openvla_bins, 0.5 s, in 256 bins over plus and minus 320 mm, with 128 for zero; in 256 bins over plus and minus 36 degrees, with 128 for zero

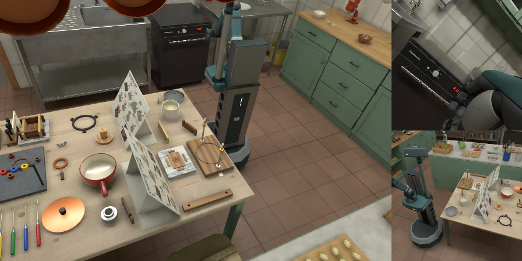R 102 -839 2519, -20 37 91, -23 -92 32, 16, tips 15 31 124, 22 62 125, 4 62 125. Base. Camera 1201, 8 -73 -68

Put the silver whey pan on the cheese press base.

127 128 128 128 128 128 43 128 128 128 128 128 128 128 128 128 108 127 149
